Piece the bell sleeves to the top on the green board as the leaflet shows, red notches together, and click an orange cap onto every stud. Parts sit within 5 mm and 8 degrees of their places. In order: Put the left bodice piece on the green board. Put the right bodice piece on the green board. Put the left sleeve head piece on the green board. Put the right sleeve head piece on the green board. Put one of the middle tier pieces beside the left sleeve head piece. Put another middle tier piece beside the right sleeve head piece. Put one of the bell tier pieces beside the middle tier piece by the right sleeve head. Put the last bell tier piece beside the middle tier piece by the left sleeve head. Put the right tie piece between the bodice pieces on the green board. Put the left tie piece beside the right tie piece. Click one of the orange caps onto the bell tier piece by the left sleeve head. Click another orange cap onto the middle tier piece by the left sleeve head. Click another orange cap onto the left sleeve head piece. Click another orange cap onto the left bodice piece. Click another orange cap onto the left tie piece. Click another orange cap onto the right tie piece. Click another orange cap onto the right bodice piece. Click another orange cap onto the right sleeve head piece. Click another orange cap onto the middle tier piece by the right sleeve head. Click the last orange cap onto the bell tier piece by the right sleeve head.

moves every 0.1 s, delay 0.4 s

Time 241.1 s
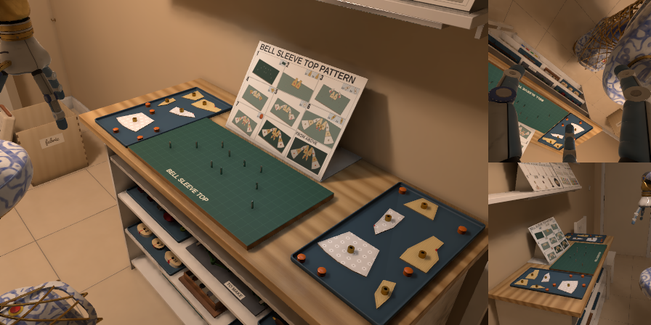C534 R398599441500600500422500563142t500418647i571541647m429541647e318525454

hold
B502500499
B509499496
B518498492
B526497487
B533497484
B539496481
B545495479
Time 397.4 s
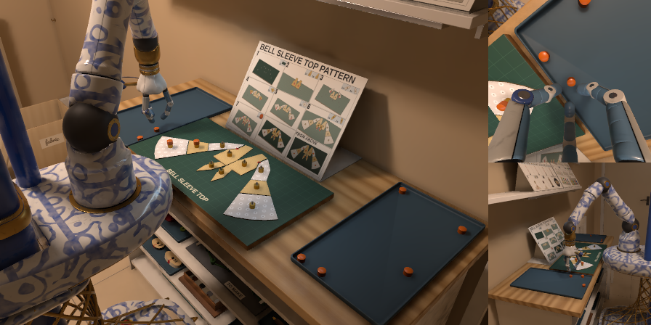C534 R428662556499600500534500594028t500478646i519511646m481511646e433544496

R500513500
R500512500
R500509500
R500506500
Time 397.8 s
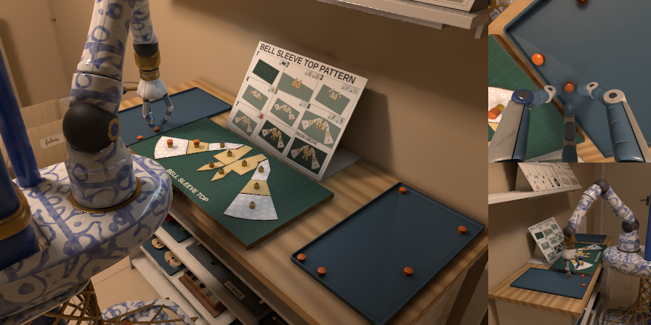C534 R428668557499600500535500594028t500478646i519511646m481511646e433547500

hold
R500501500500500499500
hold
hold
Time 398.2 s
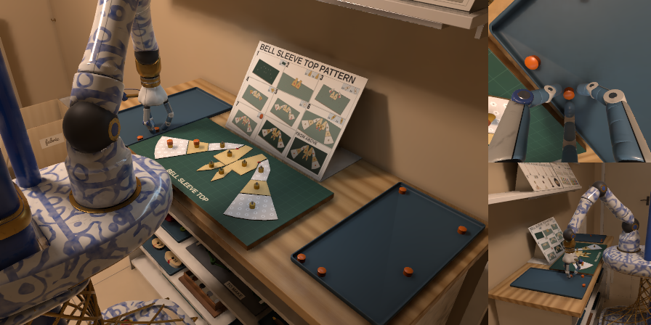C534 R428672557499600500535500594028t500478646i519511646m481511646e433549502

Rt500502500i499499500m502499500
Rt500504500i497498500m504498500
hold
Rt500504500i497498500m504498500
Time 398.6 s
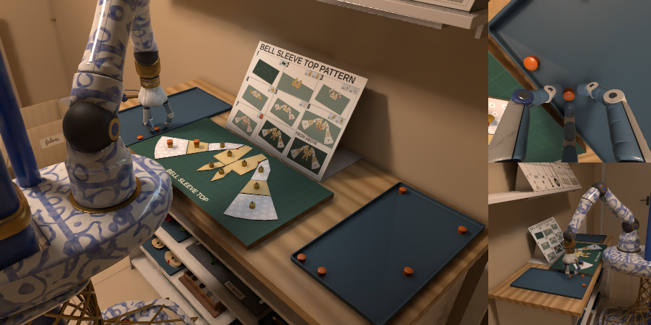C534 R428672557500600500535500594028t500478646i519511646m481511646e433549502

Rt500504500i497498500m504498500
Rt500504500i497498500m504498500
Rt500504500i496498500m504498500
Rt500499500m499500500
Rt500505498i494497497m507496497
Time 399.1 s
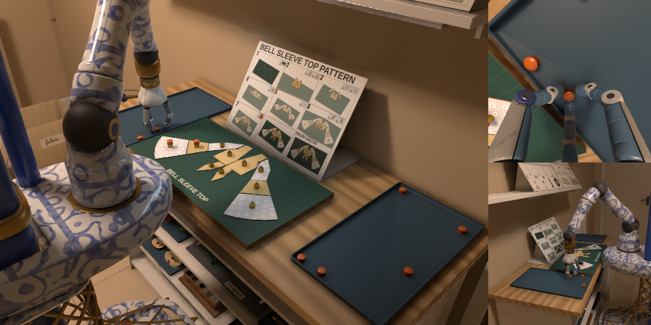C534 R428672557500600500535500594020t500482646i516509646m484509646e433549502

Rt500511494i487493492m514492491
Rt500516492i482490488m520489487
R501496499
R501490499
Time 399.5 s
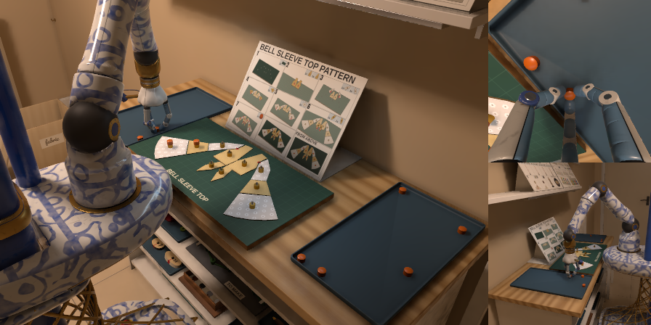C534 R428672557500600500535500594015t500484647i514507647m487508647e433549502

R500480500
R502472499m517488489
R509469495
R518471489
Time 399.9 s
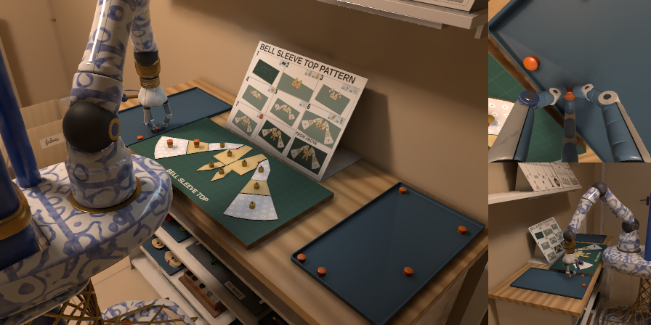C534 R428672557500600500535500594012t500486646i512507645m489507645e433549502

R533481481
R546490474
R555497469
R558499467
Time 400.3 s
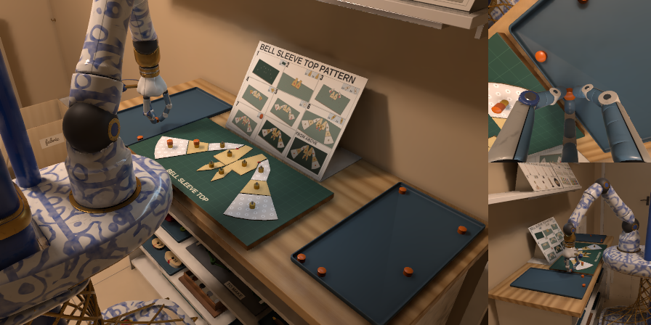C534 R430662556500600500535500594012t500486646i512507645m488507646e433543496

R559500466
R557500467
R556502468499500500500
R552504470
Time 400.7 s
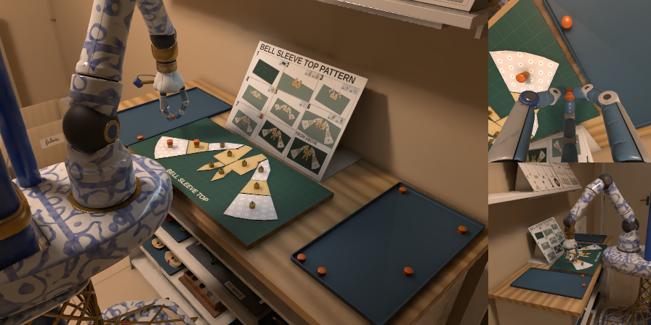C534 R450656544500600501534499594012t500486646i512507645m488507646e441537484

R542508476
R528511484
R514510492
R505506497
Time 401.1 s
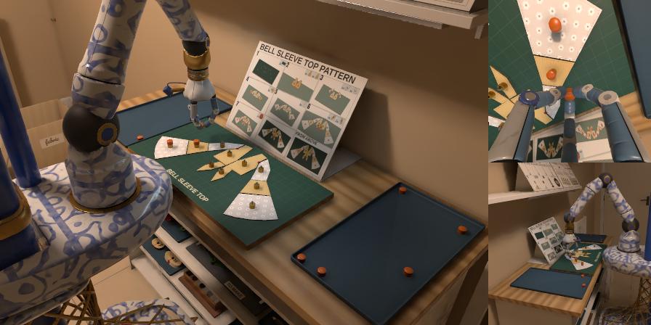C534 R473657531500600500534500594012t500486646i512507645m488507646e450537477

R501503499
hold
hold
hold
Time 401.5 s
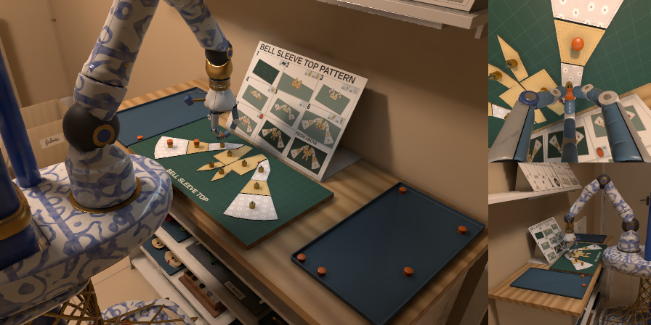C534 R483660525500600500534500594012t500486646i512507645m488507646e454539476

R499500500
R499502500
R500503501
R500504501
R500504500
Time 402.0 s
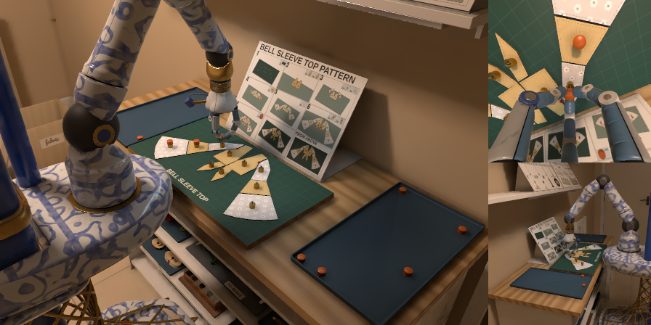C534 R484661525500600500534500594012t500486646i512507645m488507646e454539477

R500504500
R500505500
R500506500i484490490
R500506499
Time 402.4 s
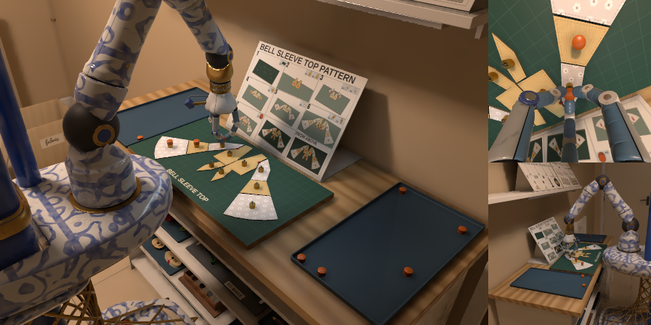C534 R484663525500600500534500594012t500486646i512507645m488507646e455540478

R500505500
R500505500
R500506500
hold
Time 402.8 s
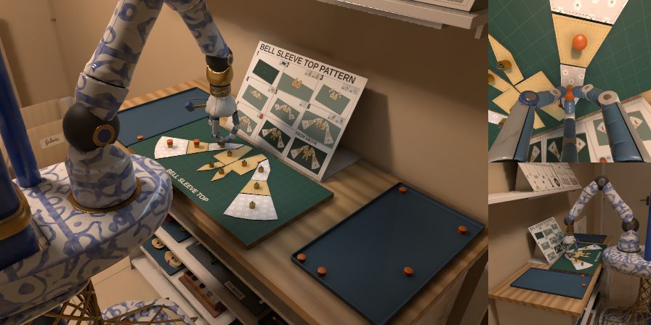C534 R484665525500600500535500594012t500486646i512507645m488507646e456540479

hold
R500501499
R500498499
R500495499
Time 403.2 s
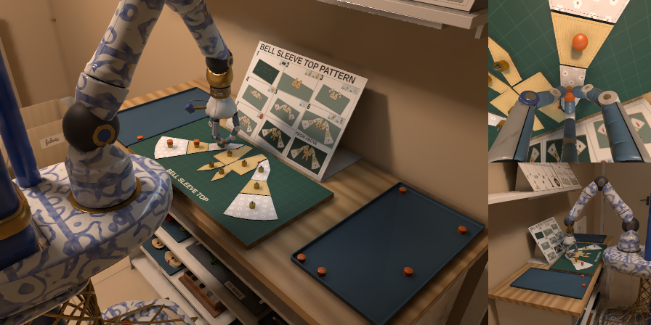C534 R484666525500600500535500594011t500486646i512506645m489507645e456541479

R500494500
hold
hold
hold
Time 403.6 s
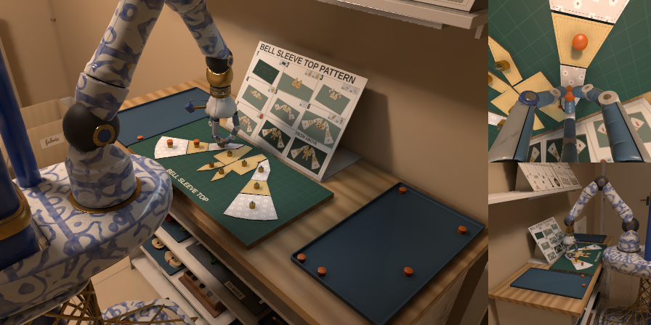C534 R484665525500600500534500594012t500486646i512506645m488507645e456541479

Rt500508496i491495495m509494495
R499498499t500501500i499500500m501500500
R499497499t500499500i501500500m499500500
R500496500t500498500i501501500m499500500
R500493500t500498499i502501499m499500499
R500490500t500497499i502501499m498501499
R499484499t500495500i504503500m495503500
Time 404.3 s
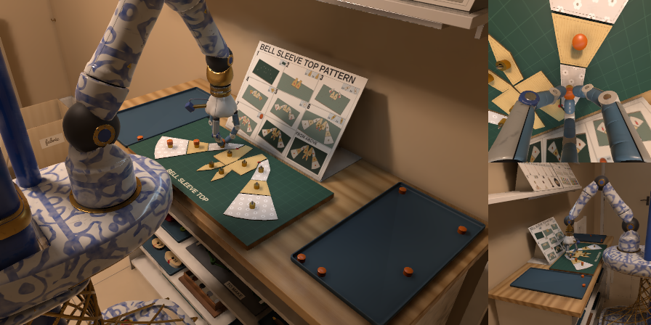C534 R484665525500600500534500594013t500485646i513507646m488507646e456541479

R497480500i504503501
R488485503t500497501m496502501
R476493507
R458498511m499501500
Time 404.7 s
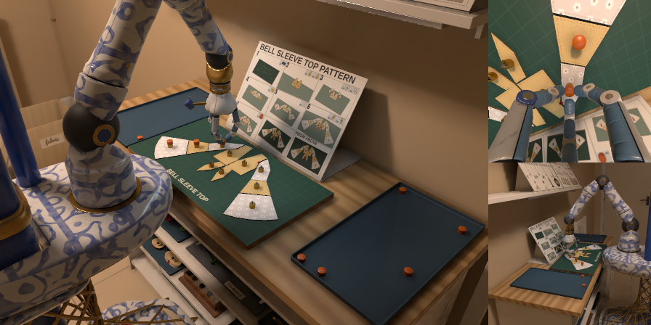C534 R484661525500600500534500594019t500482646i515508645m485508646e454538476

R445500514
R436500516
R433500517
R432500517
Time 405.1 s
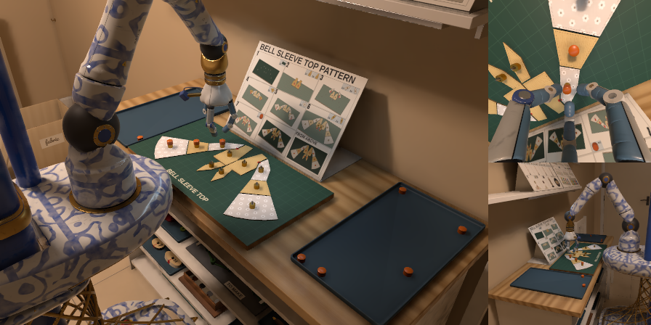C534 R479656526500600500534500594027t500478647i518511646m481510647e450536475

R433500517
R436501517501500501500
R439503516
R450508513
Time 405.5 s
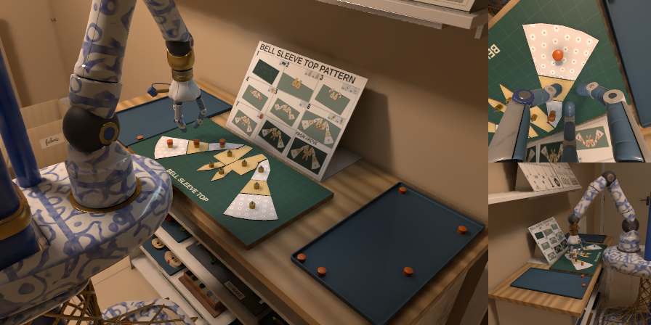C534 R454656533501600500534500594028t500478647i519511646m481511646e440534478

R465513509
R483511505
R494507501
R499503500
